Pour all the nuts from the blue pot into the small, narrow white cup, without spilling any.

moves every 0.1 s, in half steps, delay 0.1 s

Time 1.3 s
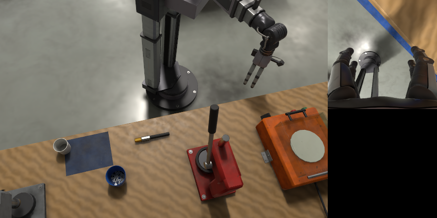C564 R618748416502599489445492417126t518426647i518574647m482574647r482426647e602687444

hold
R494500495500502500500t500506500i500494500m500494500r500506500
R482500488500504500500t500512500i500489500m500489500r500511500
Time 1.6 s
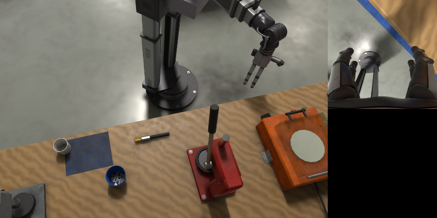C564 R617748416502599489444492417126t518427647i518572647m482572647r482427647e602687443

R460500470497508500500i500489500m500489500r500511500
R437498454494512501500t500509499i500491499m500491499r500509499
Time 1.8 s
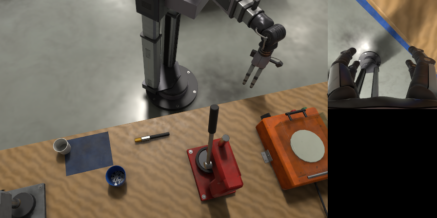C564 R614748413502599489442492419111t518437647i518564647m482564647r482436647e599687442

R414496440489512501500t500504502i500491502m500491502r500509502
R399494431482506500500t500496500i500499500m500499500r500501500
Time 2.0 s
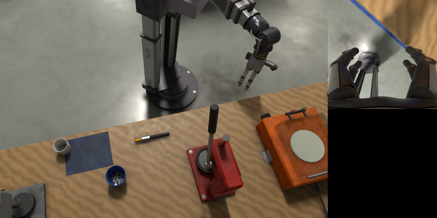C564 R605748407501599485439489422103t518440647i518559647m482559647r482441647e592687438

R390490426476500504500t500499500i500500499m500500499r500500499
R390486426471496507500t500501499i500501499m500501499r500499499
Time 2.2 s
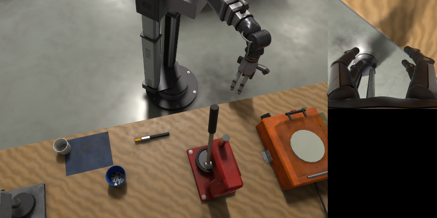C564 R593747399501597477438482423106t518437647i518559647m482559647r482441647e583687436

R394482427470490512500t500505500i500494500m500494500r500506500
R392476427468482518500t500516501i500478501m500478501r500522501
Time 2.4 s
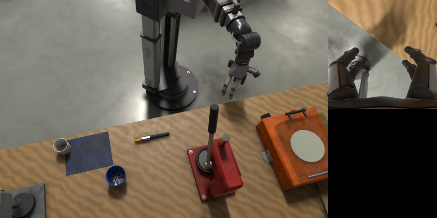C564 R582745391498594467442472424102t518440647i518558647m482558647r482442647e575687435

R393474426470478522500t500501500i500501500m500501500r500499500
R391470424470474527500
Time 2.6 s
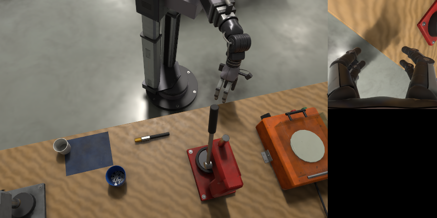C564 R570742383495590457450460423082t518449648i518546648m482546648r482454648e567687434

R394472427476470532500
R394474427482466535500t500497499
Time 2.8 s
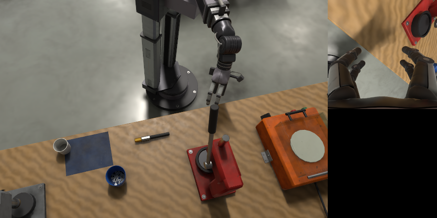C564 R559739376490585449463449422099t518442647i518557647m482557647r482443647e560687432

R393480423491464536500
R395488422498462537500
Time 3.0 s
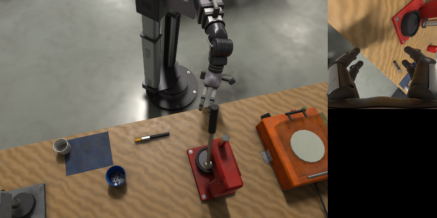C564 R547737368487582444480442421101t518441647i518558647m482558647r482442647e553687427

R399494425505460538500
R402496428508460538500
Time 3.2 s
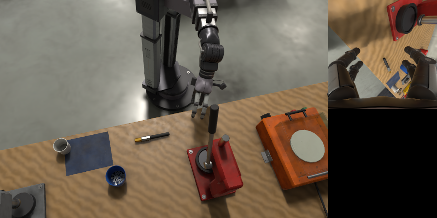C564 R536737360484581443500442418101t518441646i518559647m482559647r482441647e545687420

R406498429509460536500
R408498430509460536500
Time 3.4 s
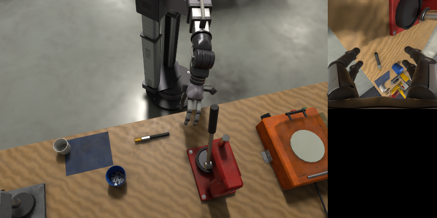C564 R526737352482580443519446418101t518441646i518559647m482559647r482441647e538687412

R409500431511460534500
R412500431512460533500
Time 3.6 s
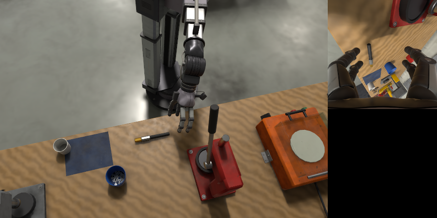C564 R516737345480580444538453420101t518441646i518559647m482559647r482441647e531687405

R412500428512460533500
R410498427510460532500
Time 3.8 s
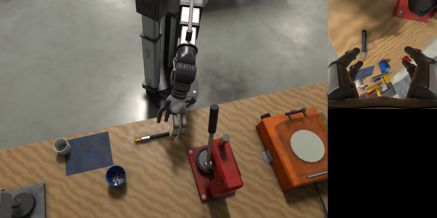C564 R507737337479581445555462425101t518441646i518559647m482559647r482441647e523687396

R407498424510460532500
R401498419512458533500
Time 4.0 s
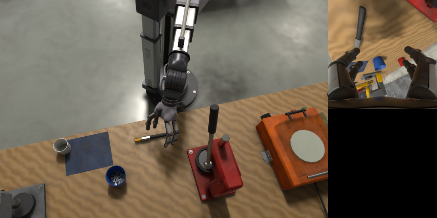C564 R497736330478580444569472433101t518441646i518559647m482559647r482441647e515687388

R402500415512462530500
R400500413511466527500
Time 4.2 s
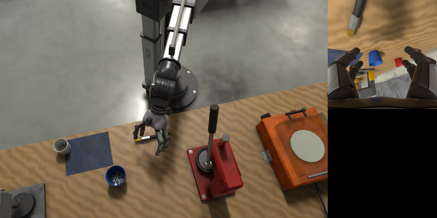C564 R486737321478580445580483443101t518441646i518559647m482559647r482441647e506687379

R400498413509472523500
R405498414506480518500
